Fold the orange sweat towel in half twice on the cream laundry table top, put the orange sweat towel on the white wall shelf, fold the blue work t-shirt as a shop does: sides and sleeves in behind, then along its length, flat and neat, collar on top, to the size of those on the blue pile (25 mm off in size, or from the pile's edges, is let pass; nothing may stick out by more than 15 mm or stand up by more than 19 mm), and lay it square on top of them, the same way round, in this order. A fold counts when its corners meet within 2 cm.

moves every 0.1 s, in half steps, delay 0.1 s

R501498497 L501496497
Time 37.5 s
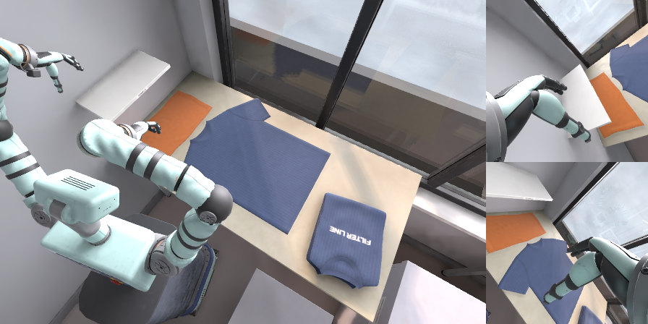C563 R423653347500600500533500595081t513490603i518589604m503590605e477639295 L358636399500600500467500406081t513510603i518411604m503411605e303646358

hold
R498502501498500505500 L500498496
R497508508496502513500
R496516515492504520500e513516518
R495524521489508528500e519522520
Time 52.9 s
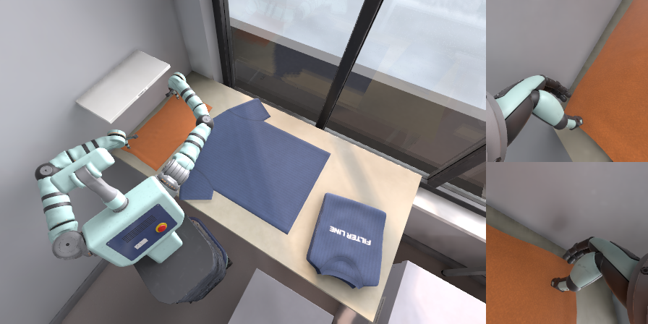C563 R388778511500600499440500580042t513512604i518566606m504567605e444748433 L332778426500600499562499422042t513488604i518434606m504433605e297717352

R501518511 L491520509
L496512504
R501500497
hold
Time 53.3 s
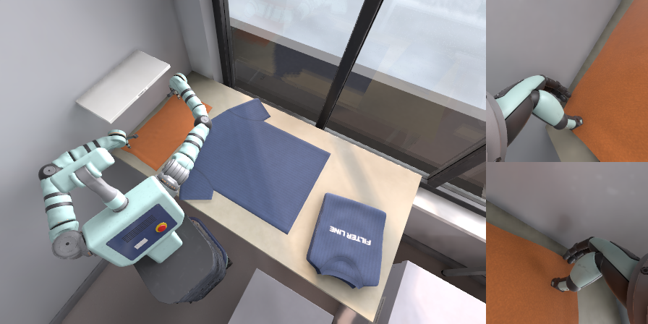C563 R389782513500600500440500580042t513512604i518566606m504567605e441750433 L330782428500600500562500422042t513488604i518434606m504433605e297720353

hold
hold
R499496498
L501498497
R500498496 L500500496
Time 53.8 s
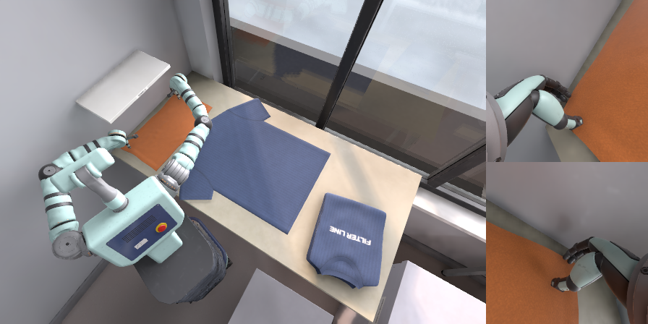C563 R389782513500600500440500580042t513512604i518566606m504567605e441750433 L330782428500600500562500422042t513488604i518434606m504433605e297720353

R500502496
R501502497
R501502497 L501500497
R500502496
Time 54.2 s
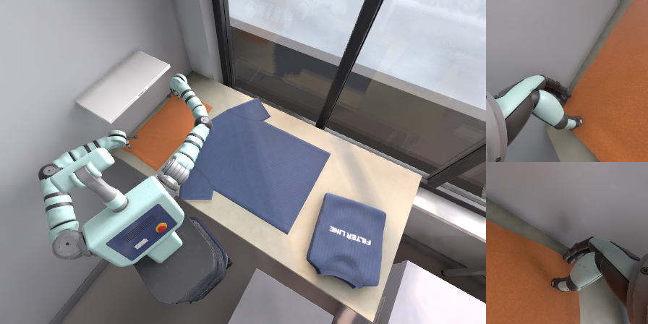C563 R389783513500600500440500580042t513512604i518566606m504567605e441751433 L330782428500600500562500422042t513488604i518434606m504433605e297721353

R500500496 L499498498
R501500497 L499498498
R501502497
Rm500500501
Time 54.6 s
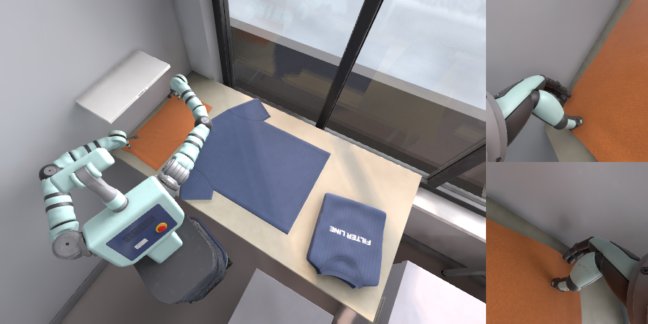C563 R389784513500600500440500580042t513512604i518566606m504567605e441751433 L330783428500600500562500422042t513488604i518434606m504433605e297721353

hold
L499498498
hold
L501500497501498502500
R500500496500502500500 L501502497505498506500
R500500496501502502500i500501499 L500500496507500505500
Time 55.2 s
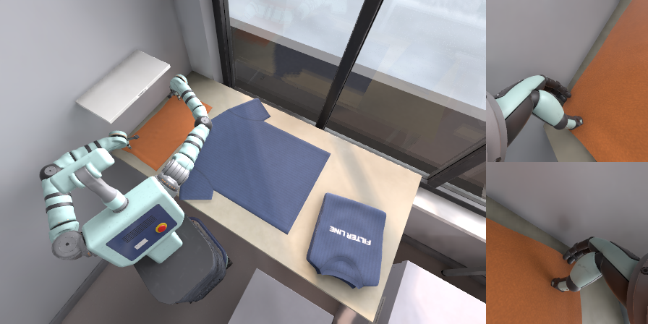C563 R389784513500600500440500580042t513512604i518566606m504567605e441751433 L330783428499600501563501422042t513488604i518434606m504433605e298721354

R501502497 L500500496
Rt501499501
hold
Ri500500501
L499502498
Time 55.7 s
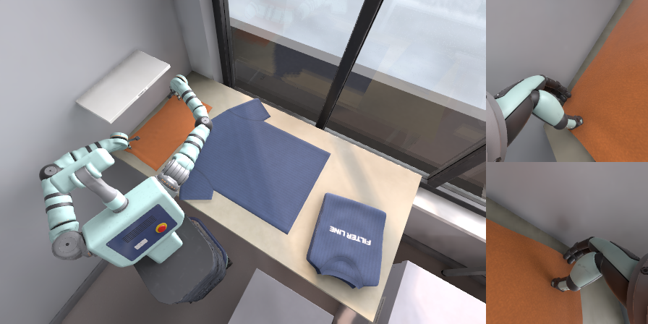C563 R389784513499600501440499580042t512512605i518567605m504567606e442751433 L330784428497600503563504422042t513488604i518434606m504433605e298721354

Rt501499500
hold
Rm499500500 L499500498
hold
Rm500500499
Lt499500501i500500499
hold
Rt501499499
hold
R500502496t500501500i500499500 L501502497t500496499i500502500m500501500
R502502495t501511499i500493499m500497500 Lt501487498i500507500m500504500
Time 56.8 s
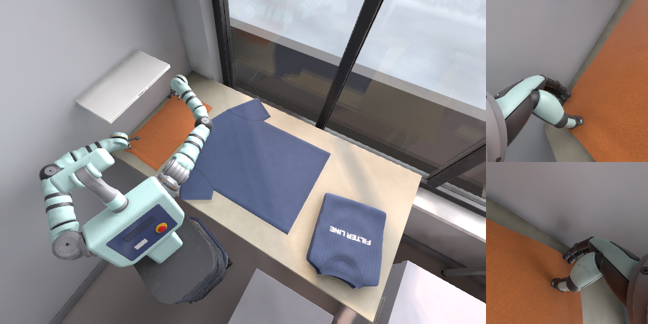C563 R389784513499600501440499580042t512512604i518567605m503567605e442751433 L330784428498600503563504422041t513487605i518434605m504434605e298721354

R504502494t502523495i500485497m500493499 L502500495t502475494i500515498m500508499
R504502494t504536488i499476494m500488498 L502500495t504464487i499523494m500513497
R502502495t504534485i499476492m500486497 L502500495t503470487i499521493m500514496
R504500494t502519492i500485495m500490498 L504498494t501487495i500512497m500509498
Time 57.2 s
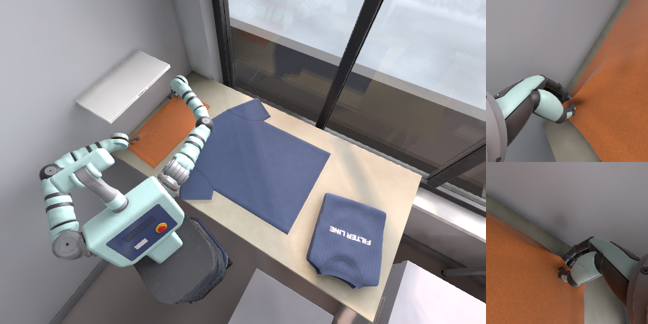C563 R389784513499600501440499580005t514536599i517551603m503557603e443752433 L331784428497600503563504422005t515464600i517449603m504444603e298721354

R504500491t501509497i500490497m500495500 L504498494t501491496i500510497
R503502492t500503500i500493499m500498501 L504500494t499500501i500503500m500500501
R502504495t499501501i500494499 L502502495t498510503i500498501m500498501
R504504494t499498502i500495500m500499501 L502502495t498513504i501496502m500497502
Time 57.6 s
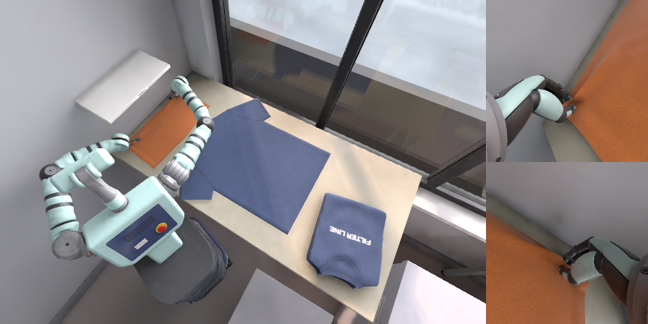C563 R390784512499600501440498580003t514537600i517552604m503553604e444751432 L331784427497600503563504422005t515465601i517448604m503447604e298721354

L502502495t498510503i501498501m500499501
R504506494t499497502i500497500 L502502495t499508502m500500501
R504506494t500503500i500494499m500497500 L502504495t499504501
R505504493t500505498i500493498 L504504494t500492498i499506498m500503499
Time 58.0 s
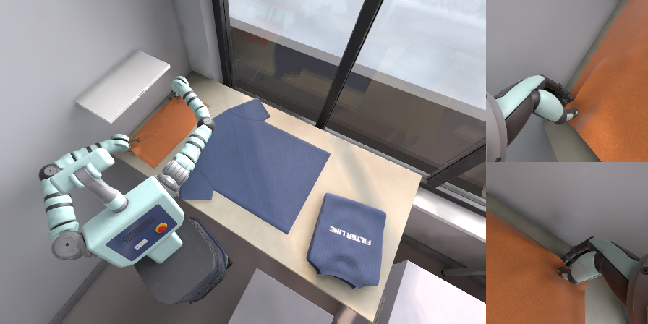C563 R390784511499600501440498580006t514533603i518551605m503553604e445751432 L332784426497600504563505422014t513472603i518446605m503445605e298721354

Rt501513495i499488496m500494498 L504502494t502479492i499514495m500507497
R504506494t502517492i499485494m500492497 L504502494t504469484i499522491m500511495
R504504494t504526485i499479490m501490496 Lt504471482i499520490m500511495
R505504493t504529482i499477488m501489495 L502500495i500521490
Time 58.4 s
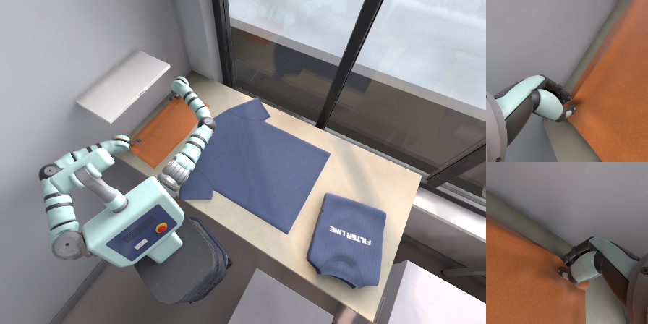C563 R390784510499600501440498580002t513535602i517550605m503550604e446751431 L332784425497600503563504422002t513465602i516450604m503449603e298720354

R505504493t504530481i499476488 L504502494t505472483m501510496
R505504493t504530481m500489495 L504502494i499522490m501511496
Ri498475487 L502500495t505471482i500523489
Rm500488495 Lm501512495
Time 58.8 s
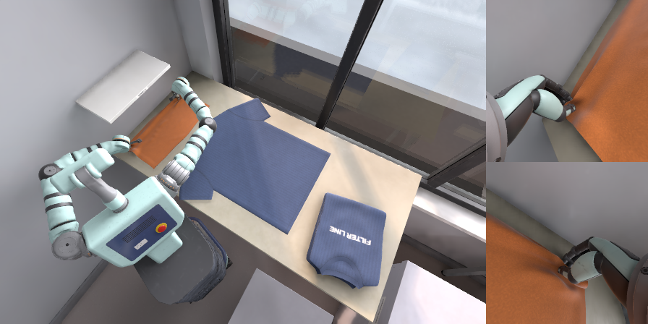C563 R391784510499600501440498580001t514536602i518550605m503549604e447751431 L333784425497600504563505422002t514464602i517450604m503450604e298720353

Rt504530481 Lt505470481i499524488
hold
Rt504531480i498474487
R503502496
Rm502488494
Rt505532480i498474486
hold
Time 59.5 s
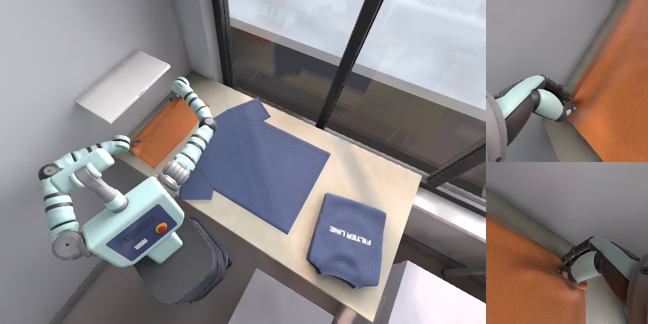C563 R391784510499600501440498580001t514535602i518549605m503548604e448750431 L333784425497600503563504422002t514464602i518450604m503450604e298720353

hold
R503494496500500500500 L503492496501500502500
R504486496501500502500 L504484496502500504500
R506478495503500505500 L506476495503500505500t504469481m501512495
R509472491504500504500 L509472491504500504500
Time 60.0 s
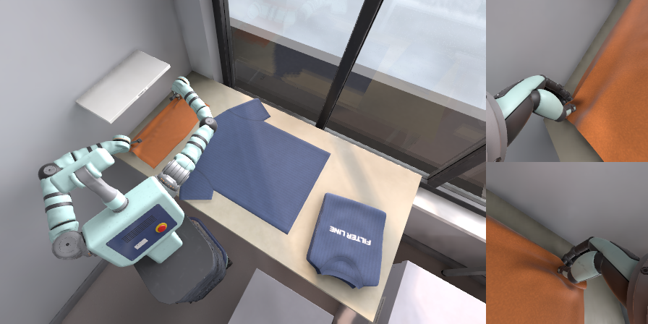C563 R392783510498600501440498580001t514535603i518549605m504548604e448750431 L333783425496600504563506422001t514465602i518450604m503451604e298719353

R510468488504500504500 L508472489505500506500t504469480i498525487m501512494
R510472488504500507500 L508474489504500507500
R512474492504500509500 L511476490504500507500t504468480
R513476491504500509500 L513476491504500509500i498525487
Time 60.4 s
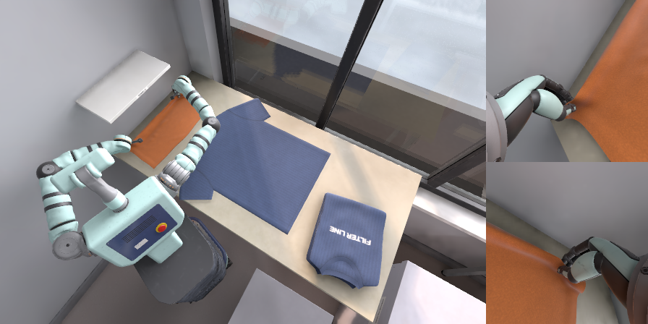C563 R394777508494600505441493580001t514535602i518549605m504548604e453747429 L335777423491599507562511423001t514464602i518450605m504451605e300714353

R516476488504500509500 L514476488506498508500
R517476485505500506500 L515478486506500508500m499513494
R517478485505500506500 L516480488504500507500t504468479
R516482488504500507500 L516482488504500507500i499526486
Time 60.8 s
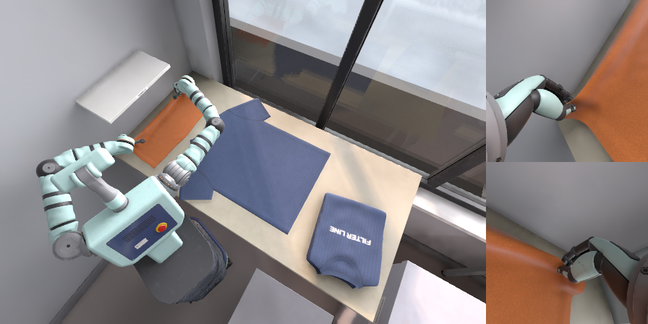C563 R397773507488599508441486580001t514535602i518550605m504548604e459744425 L338773421485598511561518423001t514464603i518450605m504451605e304709353

R516484488504500507500 L516484488504500507500i499527486m502513493
R513486487504500507500 L513486489503500505500
R509490491 L507490492504500503500
hold
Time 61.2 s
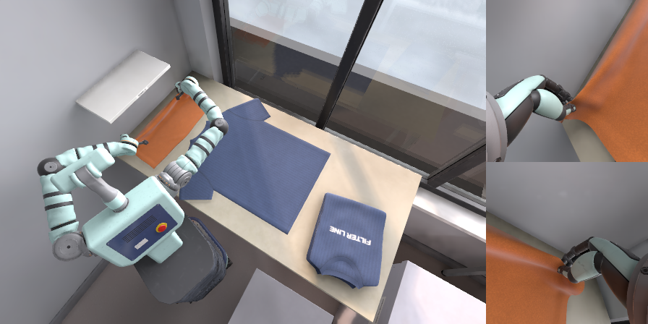C563 R400770505482598511442480579001t514536602i518550605m504548604e463741422 L341769419480597514560523424001t513464603i517450605m502451605e308706352

R500496496 Lt505467479
hold
hold
hold
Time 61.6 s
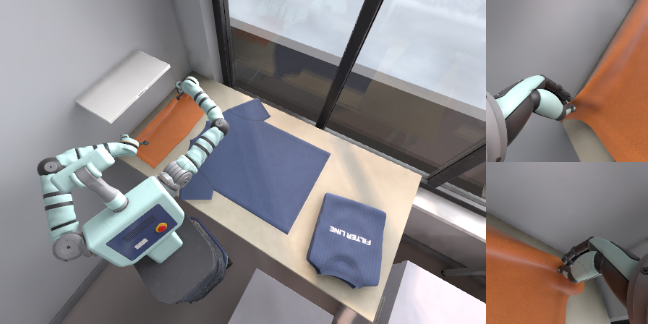C563 R400769504482598511442480579001t514536602i518550605m504548604e464741422 L342769419480597515560524424001t513464603i517450605m502451605e308706352

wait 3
Le489526510
Le474558515
L501498497e470570515
Le473576513
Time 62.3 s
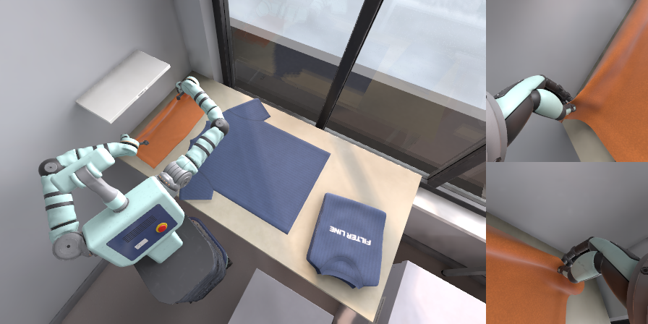C563 R400769504482598511442480579001t514536602i518550605m504548604e464741422 L342769419480597514560524424001t513464603i517450605m502451605e305711354

Le481572512
L498498496
hold
hold
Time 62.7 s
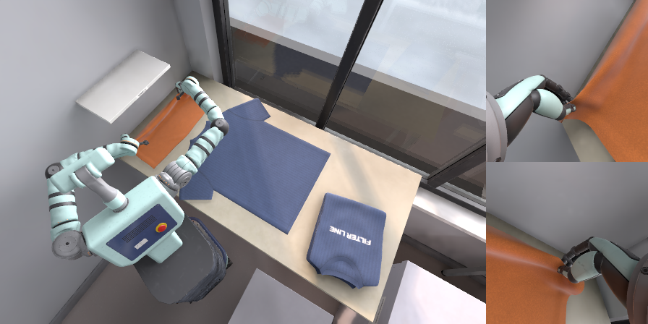C563 R400769504482598511442480579001t514536602i518550605m504548604e464741422 L342769419480597514560524424001t513464603i517450605m502451605e301723356

hold
hold
B497499500
B485496500
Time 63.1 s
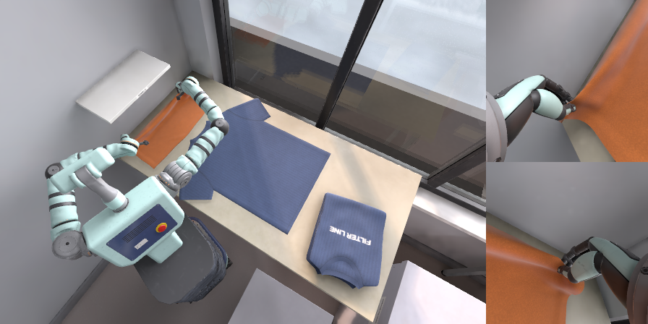C563 R400769504482598511442480579001t514536602i518550605m504548604e464741422 L342769419480597514560524424001t513464603i517450605m502451605e301723355

B472492500
B464489501
B465489500
B476493500
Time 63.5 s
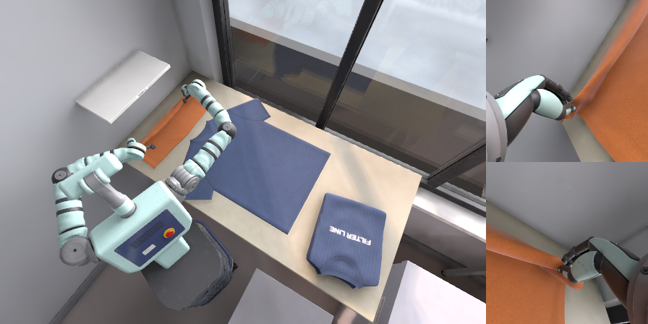C563 R411769497482598511442480579001t514536602i518550605m504548604e473741415 L353769412479597515560525424001t513464603i517450605m502451605e311722350

hold
hold
hold
hold
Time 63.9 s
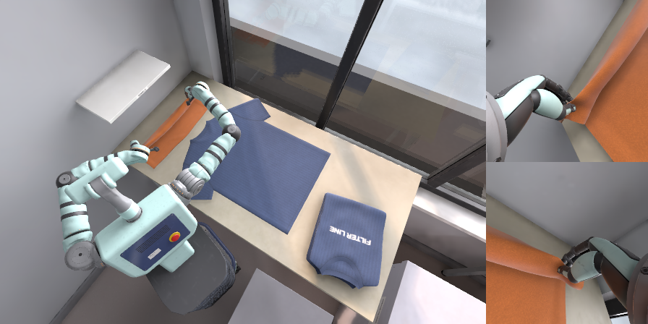C563 R413770496482598511442481579001t514536602i518550605m504548604e478742413 L355770411480597514561523424001t513464603i517450605m502451605e315723346

hold
hold
hold
hold
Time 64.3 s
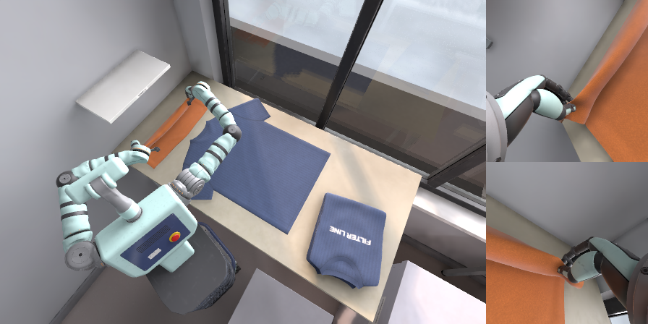C563 R415769495482598511442480579001t514536602i518550605m504548604e478741412 L357769410479597515560524424001t513464603i517450605m502451605e316723346

hold
hold
hold
hold
